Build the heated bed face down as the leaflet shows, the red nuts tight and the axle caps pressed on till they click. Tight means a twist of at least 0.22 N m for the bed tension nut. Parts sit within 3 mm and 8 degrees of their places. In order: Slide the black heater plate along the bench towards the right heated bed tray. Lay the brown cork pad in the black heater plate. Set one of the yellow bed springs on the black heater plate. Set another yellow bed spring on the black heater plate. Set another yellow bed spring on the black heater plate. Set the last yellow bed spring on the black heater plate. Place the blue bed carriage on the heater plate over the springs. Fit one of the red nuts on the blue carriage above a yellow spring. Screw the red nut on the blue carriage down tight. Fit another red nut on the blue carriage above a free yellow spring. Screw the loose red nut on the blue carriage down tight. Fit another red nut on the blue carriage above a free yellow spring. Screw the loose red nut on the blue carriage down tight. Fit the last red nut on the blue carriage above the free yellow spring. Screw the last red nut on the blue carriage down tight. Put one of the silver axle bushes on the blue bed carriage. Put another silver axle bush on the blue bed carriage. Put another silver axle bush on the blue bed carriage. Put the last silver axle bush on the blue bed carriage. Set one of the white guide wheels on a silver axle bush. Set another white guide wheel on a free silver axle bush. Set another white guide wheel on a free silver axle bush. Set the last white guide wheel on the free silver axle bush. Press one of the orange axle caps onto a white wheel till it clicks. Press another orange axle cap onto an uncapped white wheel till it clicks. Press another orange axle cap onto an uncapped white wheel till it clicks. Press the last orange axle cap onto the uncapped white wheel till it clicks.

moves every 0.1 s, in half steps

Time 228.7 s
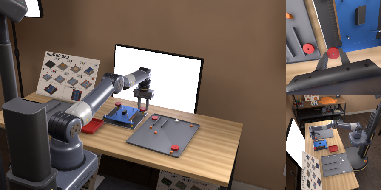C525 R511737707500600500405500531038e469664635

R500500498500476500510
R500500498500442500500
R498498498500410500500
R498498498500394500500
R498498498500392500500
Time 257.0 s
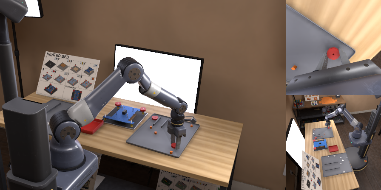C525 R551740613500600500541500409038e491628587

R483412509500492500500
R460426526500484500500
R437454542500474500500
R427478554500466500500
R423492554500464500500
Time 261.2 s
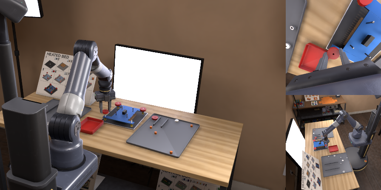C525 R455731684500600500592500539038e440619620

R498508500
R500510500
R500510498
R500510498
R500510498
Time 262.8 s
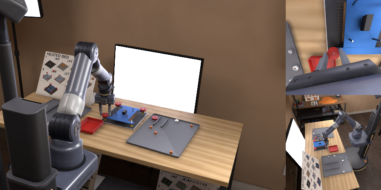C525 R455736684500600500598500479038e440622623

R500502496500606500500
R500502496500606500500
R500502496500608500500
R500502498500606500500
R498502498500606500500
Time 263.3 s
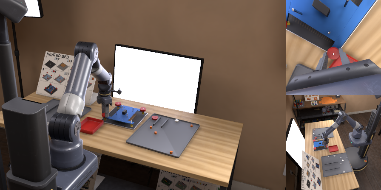C525 R455737684501600500536500407038e440622623

R498502498500606500500
R498502498500608500500
R498502498500606500500
R498502498500606500500
R498502498500608500500
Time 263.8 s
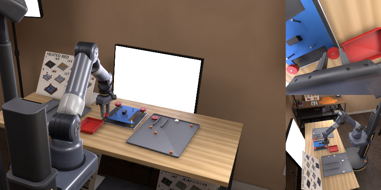C525 R455737684500600500449500414038e440622623

R500502498500606500500
R500502498500608500500
R500502498500608500500
R498502498500600500500
R500502498500560500500
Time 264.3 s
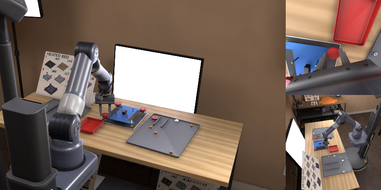C525 R455737684500600500400500499038e440622623

R500502498500522500500
hold
hold
R500498498
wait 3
R500500498500492500514
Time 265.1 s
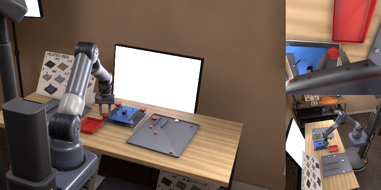C525 R455737684500600500400500503038e440622623

R500500498500476500510
R500500498500442500500
R500500498500410500500
R500500498500394500500
R502498498500392500500
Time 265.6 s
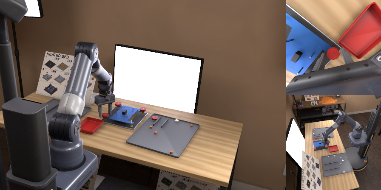C525 R455737684500600499423500437048e440622623

R502498498500390500500
R500498498500392500500
R500498498500394500500
R500498498500392502500
R500498498500392502500
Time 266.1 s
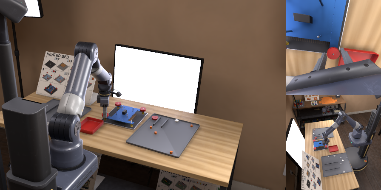C525 R455737684500600500504500400048e440622623

R500500498502390500500
R500498498502390500500
R500498498500390500500
R502498498500392500500
R500498498500392500500
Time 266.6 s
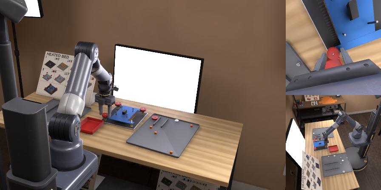C525 R456737684500600500592500461048e440622623

R500498498500392500500
R500498498500390500500
R500500498500390500500
R500498498500392500500
R500498498500392500500
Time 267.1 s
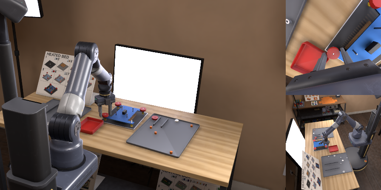C525 R455737684500600500581500559048e440622623

R500498498500392500500
R500500498500392500500
R500500498500390500500
R500498498500390500500
R500498498500390500500
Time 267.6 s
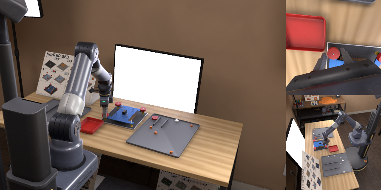C525 R455737684500600500491500600048e440622623

R500498498500392500500
R500498498500392502500
R500498498500392502500
R502500498502398500460
R500498498502432500460
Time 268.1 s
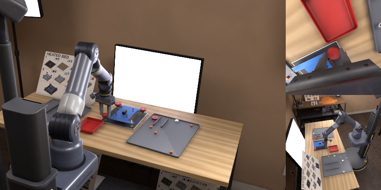C525 R455737684500600500413500549039e440622623

R500498496500470500460
R500498496500490500490
R500498496500498500490
R500498496500502500490
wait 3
R500498496500544500500
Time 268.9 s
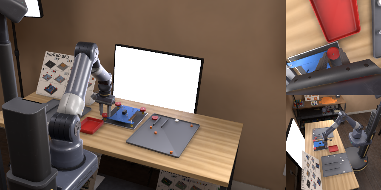C525 R455737684500600500410500543038e440622623

R500498496500588500500
R500498496500602500500
R500498496500604500500
R500498496500606500500
R500498496500606500500
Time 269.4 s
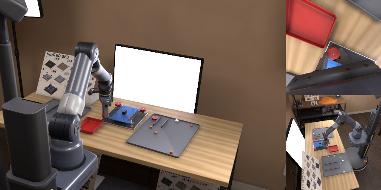C525 R455737684500600500468500595038e440622623

R500498498500606500500
R500498498500606500500
R500498498500606500500
R500498498500602500500
R500498498500604500500
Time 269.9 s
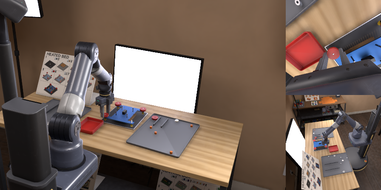C525 R455737684500600500569500573038e440622623

R500498498500604500500
R500496498500604500500
R500496498500604500500
R500496498500604500500
R500496498500604500500
